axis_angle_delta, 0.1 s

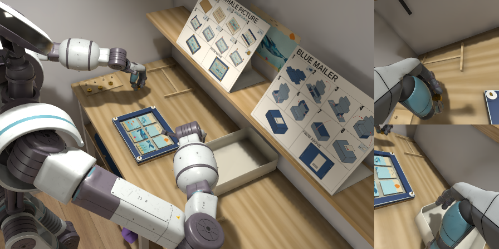R 617 -52 136, 0 1 -100, 82 58 0, 110, tips 22 -7 153, 34 123 155, 9 123 155. L 627 511 97, 0 1 -100, -88 -47 0, 15, tips 22 -40 153, 33 -75 155, 9 -76 154. Base. Camera -26 -972 1342, 40 61 -68, 86 -51 5

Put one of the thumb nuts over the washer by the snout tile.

right position: 0.0 0.0 -0.1; rotation: 0.13 0.99 0.08 0.1; gripper: 11.0; thumb: 0.0 0.0 0.0; index: 0.0 0.0 0.0; middle: 0.0 0.0 0.0
left position: 1.3 -5.8 -0.7; rotation: -0.03 0.01 -1.00 15.5; gripper: 0.0; thumb: 0.1 -1.0 -0.3; index: -0.1 0.5 -0.2; middle: 0.1 0.5 -0.2
base: 0.0 0.0 0.0
